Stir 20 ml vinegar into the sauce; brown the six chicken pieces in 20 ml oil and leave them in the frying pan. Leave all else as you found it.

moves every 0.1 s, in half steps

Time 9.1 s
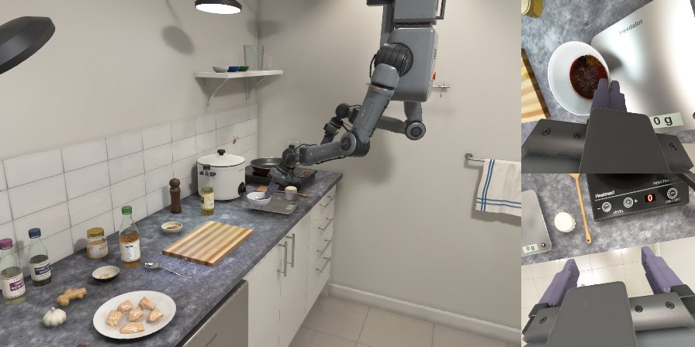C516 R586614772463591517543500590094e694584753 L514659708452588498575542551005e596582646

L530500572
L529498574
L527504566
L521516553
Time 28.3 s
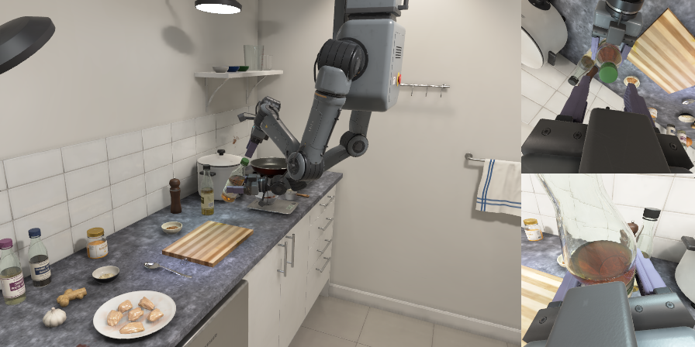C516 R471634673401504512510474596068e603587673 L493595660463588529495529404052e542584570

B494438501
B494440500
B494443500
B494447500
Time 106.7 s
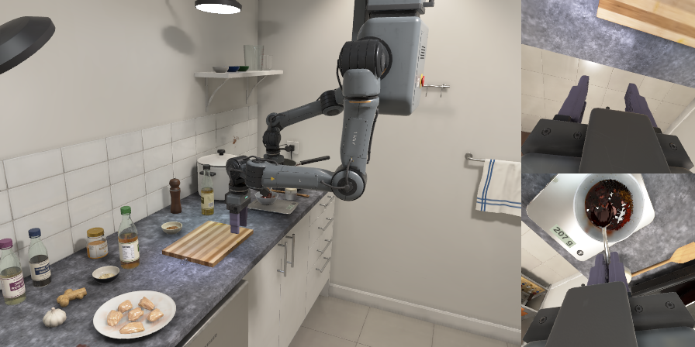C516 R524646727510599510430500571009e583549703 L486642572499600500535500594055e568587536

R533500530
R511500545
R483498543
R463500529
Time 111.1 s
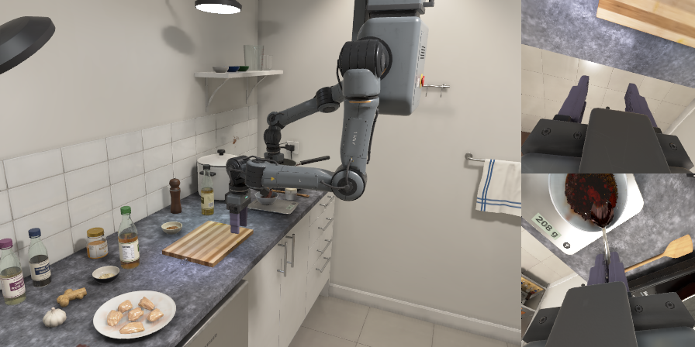C516 R523646736510599509430500571009e574544700 L486642572499600500535500594055e568587536

R476498461
R504502456
R526502462
R544500483
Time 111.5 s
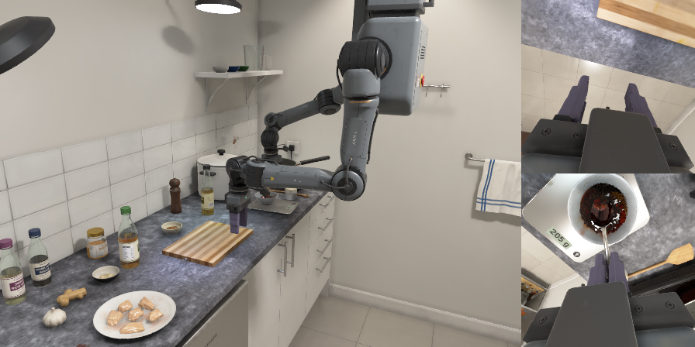C516 R521646727510599510430500571009e579548701 L486642571499600500535500594055e568587536

R546498508e551504531
R533498530e525492521
R511500545e494488506
R484500541
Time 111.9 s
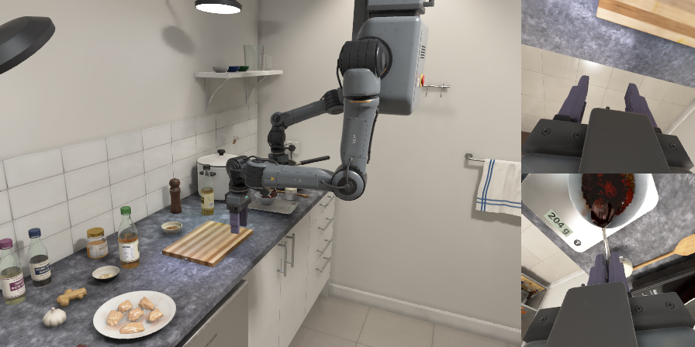C516 R528646732510599510430500571009e585547706 L486642572499600500535500594055e568587536

R463500529
R454498504
R458498481
R478500462
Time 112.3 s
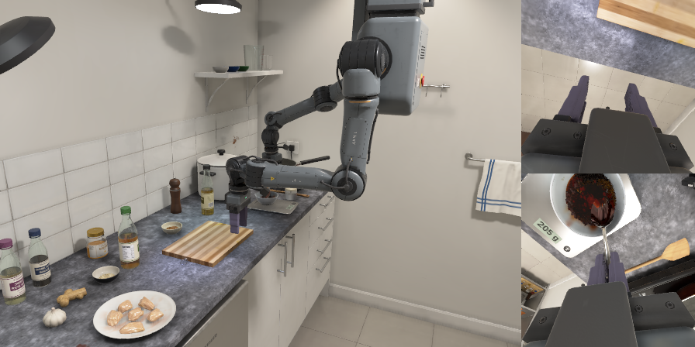C516 R520646734510599510430500571009e572544698 L486642572499600500535500594055e568587536

R501502454
R527502465
R543500481
R546498508
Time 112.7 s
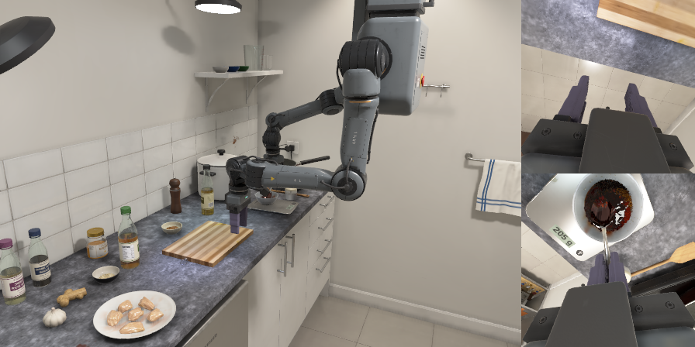C516 R524646726510599510430500571009e583548703 L486642572499600500535500594055e568587536

R535500531
R509500544
R484500544
R462498527
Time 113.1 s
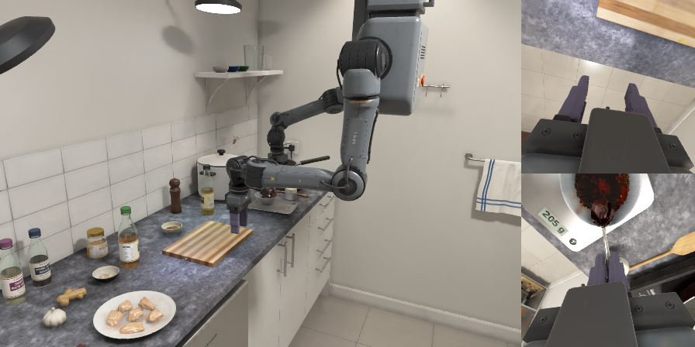C516 R527646735510599509430500571009e582546705 L486642572499600500535500594055e568587536

R453498506
R459500479
R476500461
R501500457
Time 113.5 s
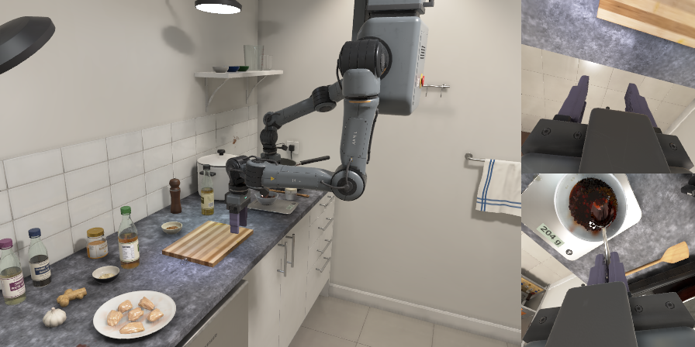C516 R518646731510599510430500571009e573544698 L486642572499600500535500594055e568587536

R526500462
R544500483
R547500506
R533500530
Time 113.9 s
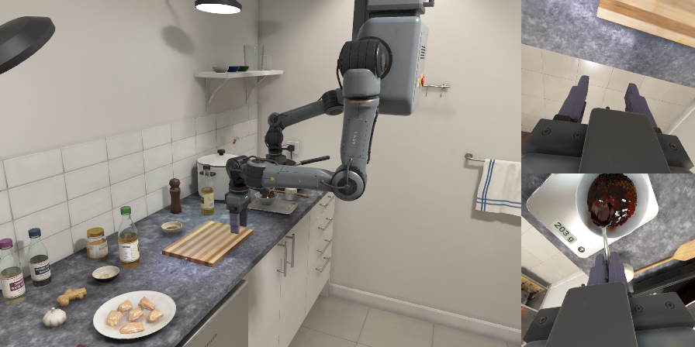C516 R526646727510599510430500571009e585548705 L486642572500600500535500594055e568587536

R511500545
R483500543
R463498529
R454498504
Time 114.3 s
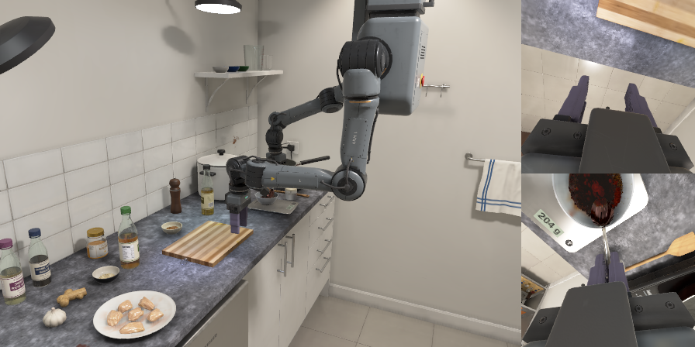C516 R524646736510599509430500571009e578545702 L486642572499600500535500594055e568587536

R458500481
R478500462
R501500454
R529502466
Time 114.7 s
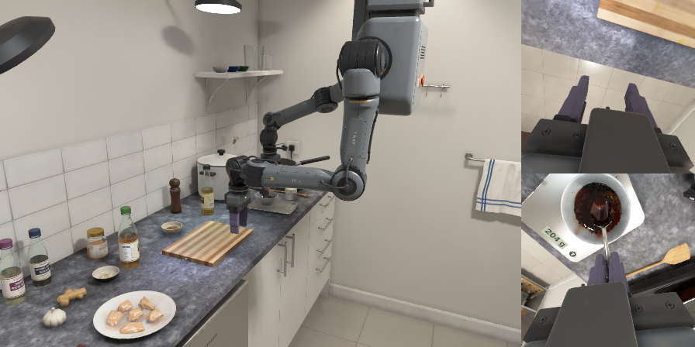C516 R519646729510599510430500571009e575546700 L486642572499600500535500594055e568587536

R542500482
R544498507
R536500530
R511500545
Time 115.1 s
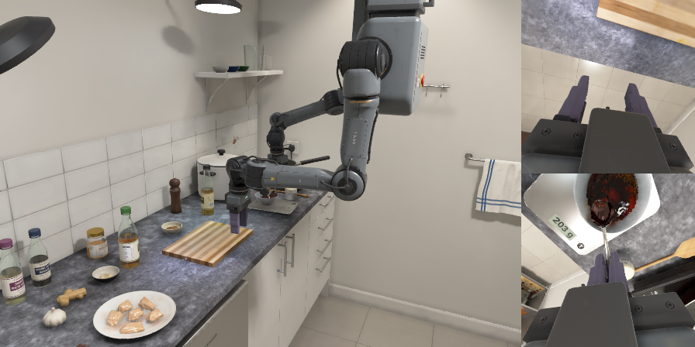C516 R528646730510599510430500571009e587548706 L486642572499600500535500594055e568587536

R484500544
R462498527
R453500506
R461500480
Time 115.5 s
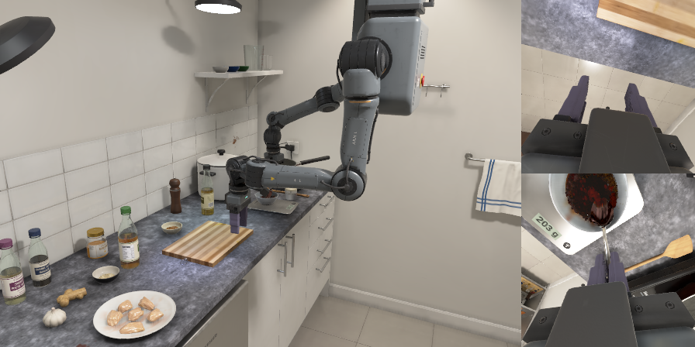C516 R523646736510599509430500571009e574544700 L486642572499600500535500594055e568587536

R474498460
R501500457
R526502462
R544500483e560512536
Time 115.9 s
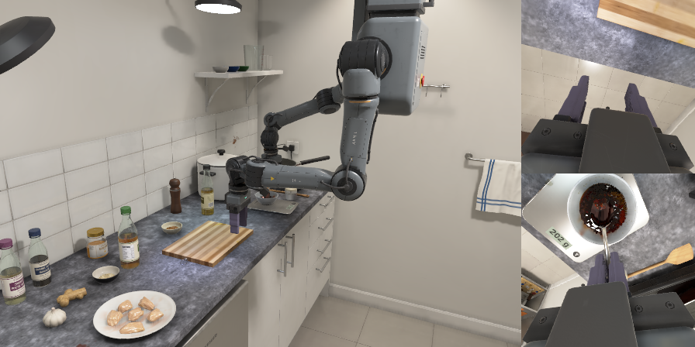C516 R521646727510599510430500571009e579547702 L486642572499600500535500594055e568587536

R547498506
R532498532
R514502545
R484500541
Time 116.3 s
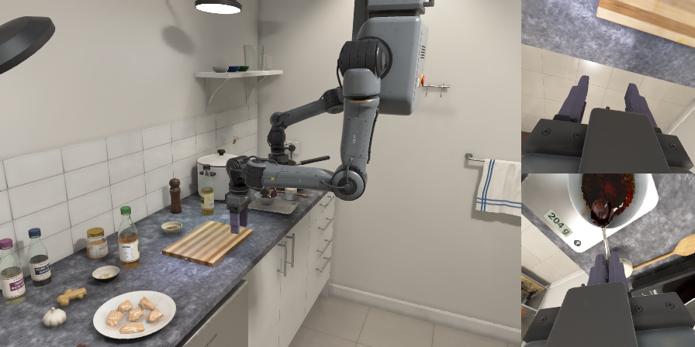C516 R528646731510599510430500571009e585546706 L486642572500600500535500594055e568587536

R463500529
R453498506
R456498484
R475500484
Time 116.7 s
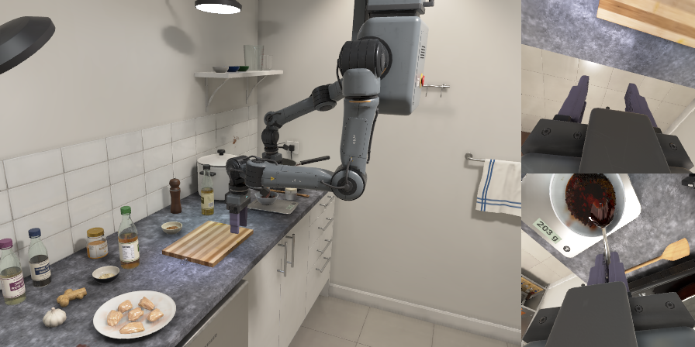C516 R519646734510599509430500571009e571543698 L486642572499600500535500594055e568587536

R491500495
hold
hold
hold
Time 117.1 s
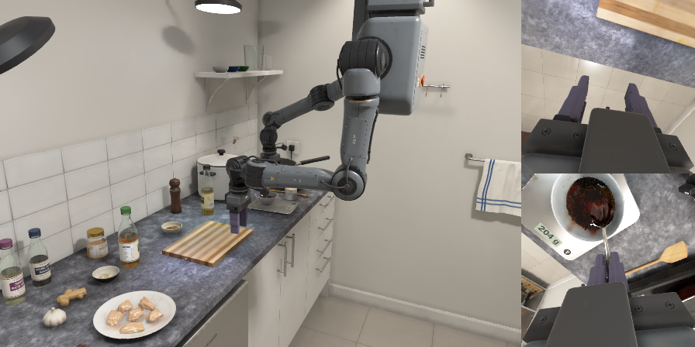C516 R518646734510599510430500571009e569543696 L486642572499600500535500594055e568587536

hold
R504500477
R508500457
R528502463
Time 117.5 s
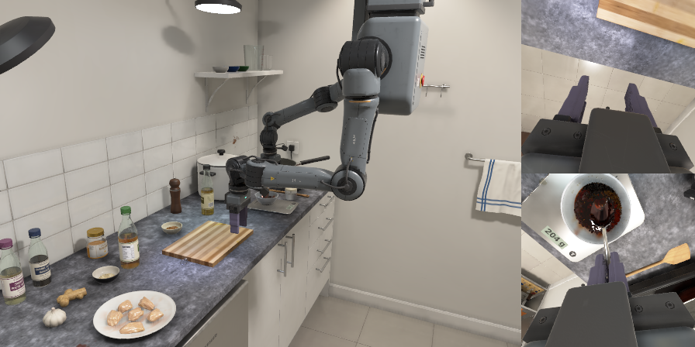C516 R519646729510599510430500571009e575545700 L486642572499600500535500594055e568587536

R542500482
R545498509
R536498530
R510500543
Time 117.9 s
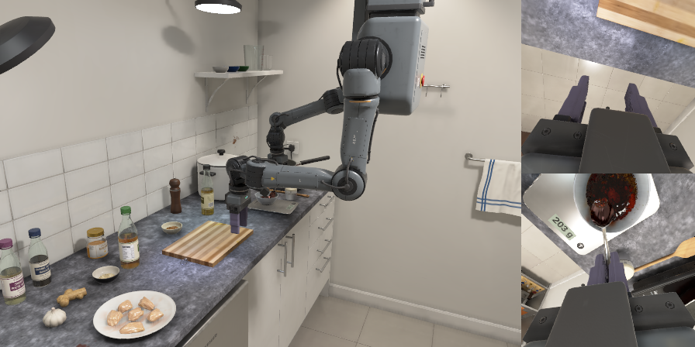C516 R528646730510599510430500571009e586547706 L486642572499600500535500594055e568587536

R486502545
R461500528
R453498506
R459498479
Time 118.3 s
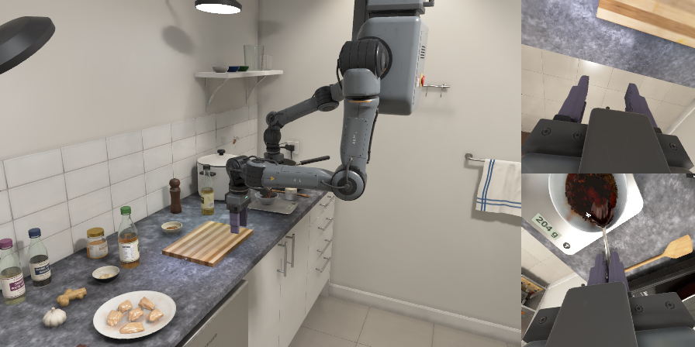C516 R522646736510599509430500571009e573543700 L486642572499600500535500594055e568587536

R476500461
R501500457
R526500462
R544500483
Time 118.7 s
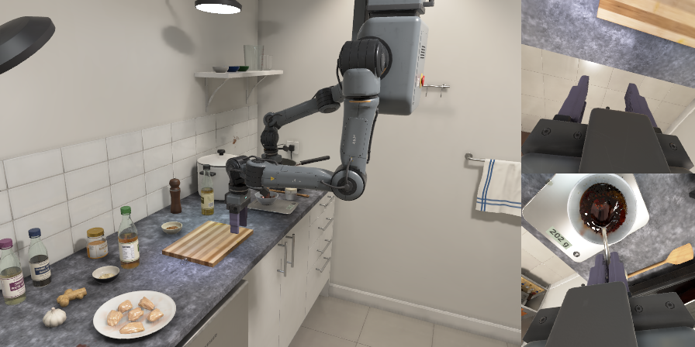C516 R520646728510599510430500571009e578546702 L486642571499600500535500594055e568587536

R547500506
R533500530
R511500545
R483500543
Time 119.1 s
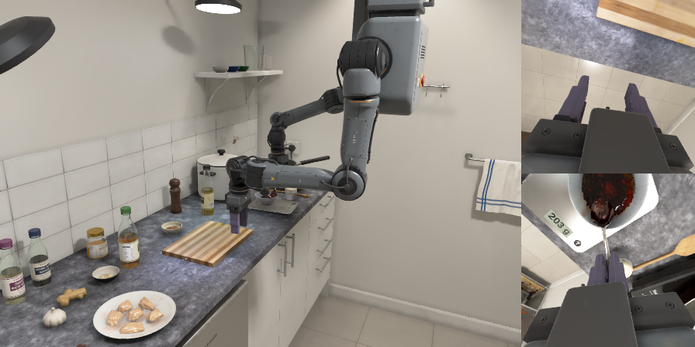C516 R528646731510599510430500571009e585546706 L486642572500600500535500594055e568587536

R463500529
R454498504
R458498481
R478500462
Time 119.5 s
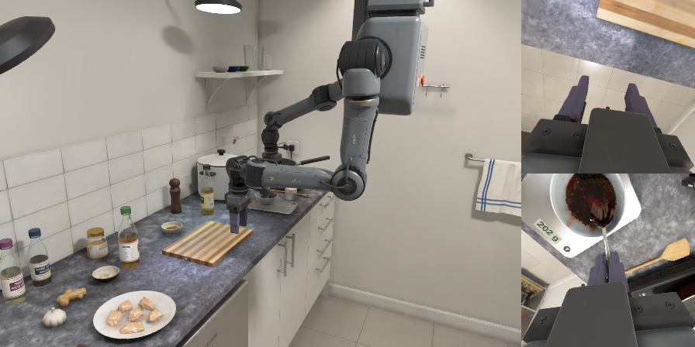C516 R520646735510599509430500571009e571543698 L486642572499600500535500594055e568587536

R501500454
R529502466
R543500481
R544500507
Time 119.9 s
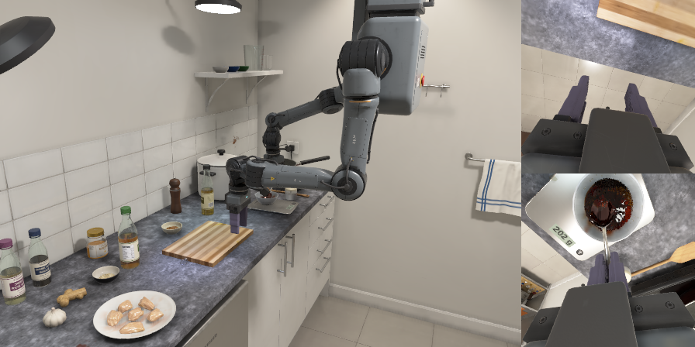C516 R524646727510599510430500571009e582547704 L486642572499600500535500594055e568587536

R535500531
R511500545
R487500543
R462500527
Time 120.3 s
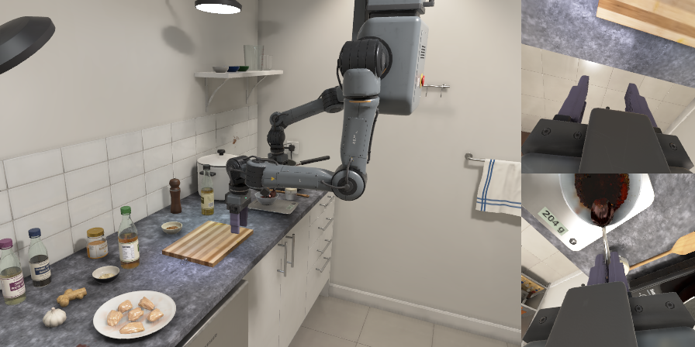C516 R527646735510599509430500571009e582545705 L486642572499600500535500594055e568587536

R450498506
R459498479
R476500461
R504502456
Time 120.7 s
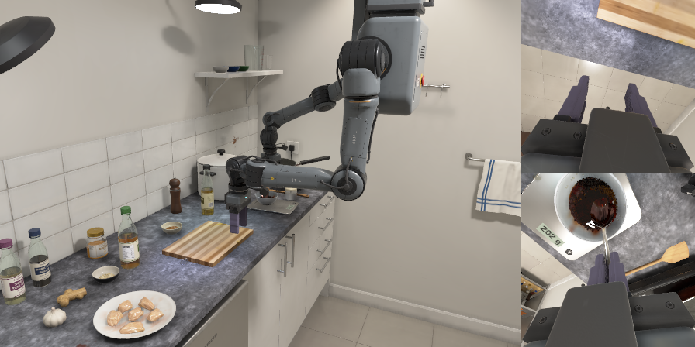C516 R519646731510599510430500571009e572544698 L486642572499600500535500594055e568587536

R524500461
R544500483
R547498506
R533498530
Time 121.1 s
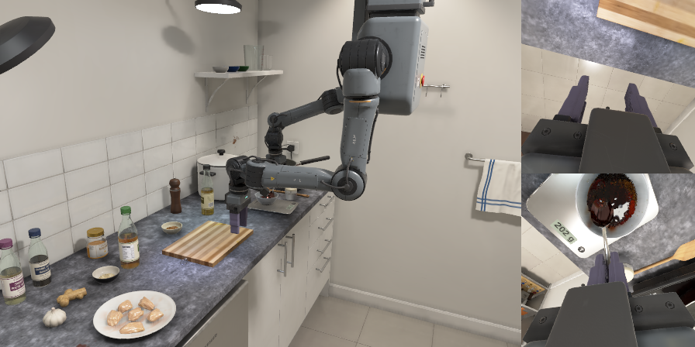C516 R525646727510599510430500571009e585547705 L486642572499600500535500594055e568587536

R513500546
R484502544
R463500529
R452498503
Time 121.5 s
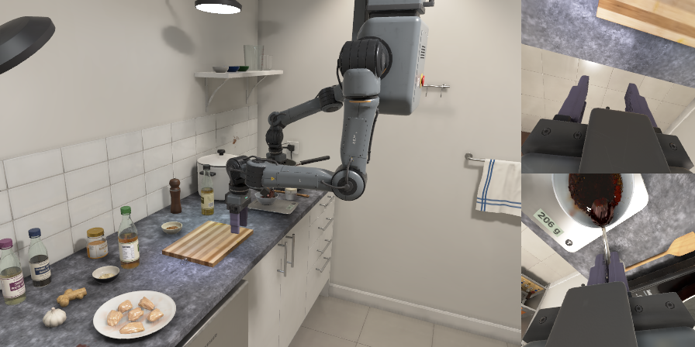C516 R524646736510599509430500571009e577544702 L486642572499600500535500594055e568587536

R456498480
R478500462
R501500454
R529502466
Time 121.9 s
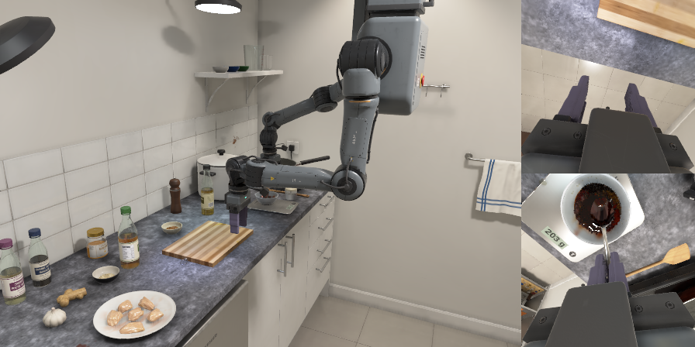C516 R519646729510599510430500571009e575545700 L486642572499600500535500594055e568587536

R545500482e560512541
R546500508
R536500530
R510500543
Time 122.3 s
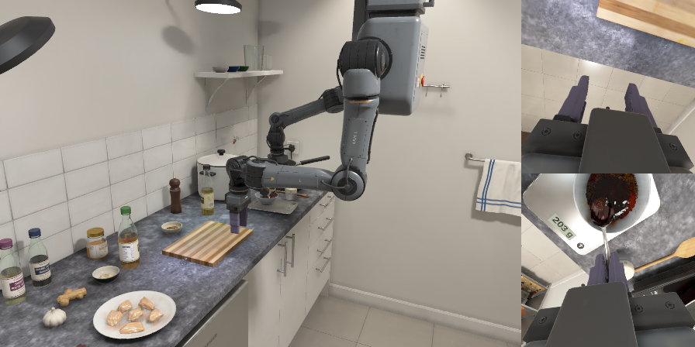C516 R528646730510599510430500571009e586546707 L486642572500600500535500594055e568587536

R483500546
R461498528
R453498506
R459500479
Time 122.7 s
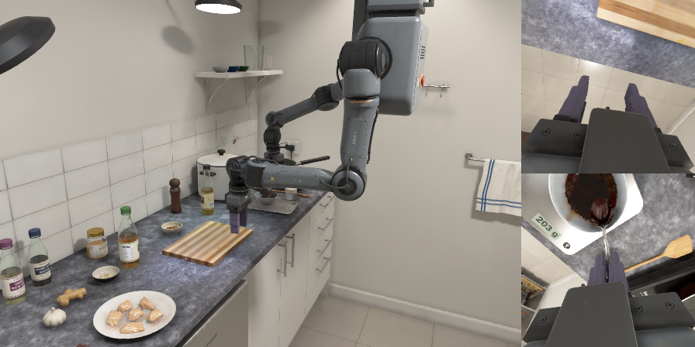C516 R522646736510599509430500571009e573543700 L486642572499600500535500594055e568587536

R476500461
R504500456
R526500462
R542500482
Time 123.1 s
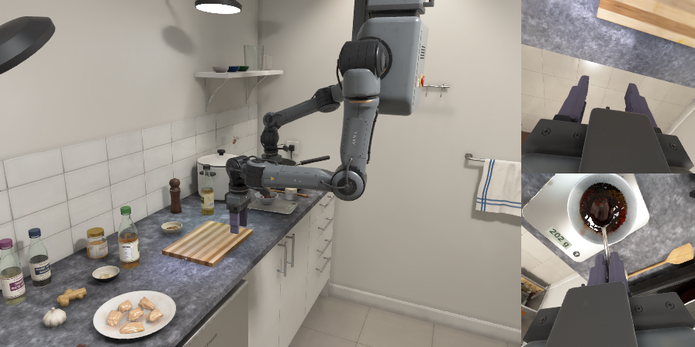C516 R521646727510599510430500571009e578545702 L486642572499600500535500594055e568587536

R545500502
R530498508
hold
R500500500
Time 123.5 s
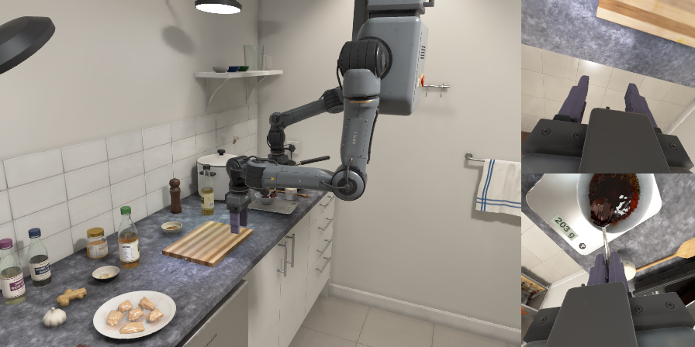C516 R528646727510599510430500571009e586547707 L486642572499600500535500594055e568587536

hold
hold
hold
R502500522
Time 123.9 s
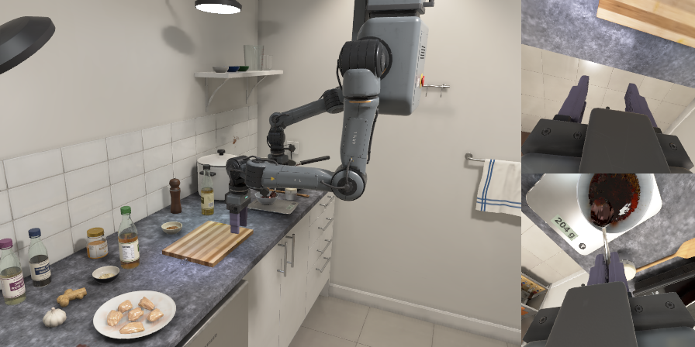C516 R528646728510599510430500571009e586547707 L486642572499600500535500594055e568587536

R502500545
R485498547
R464500530
R453500501
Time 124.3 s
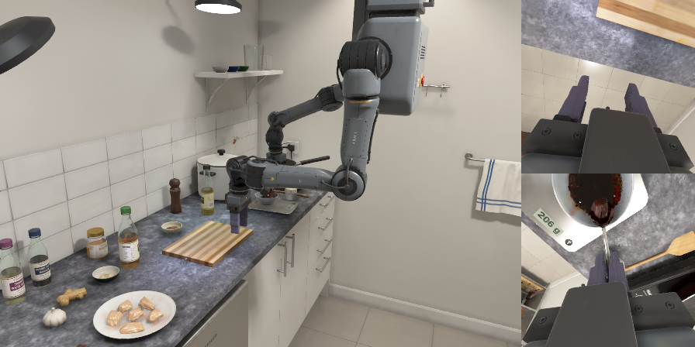C516 R525646736510599509430500571009e577544703 L486642572499600500535500594055e569587536

R456500480
R475500463
R501500454
R530500464
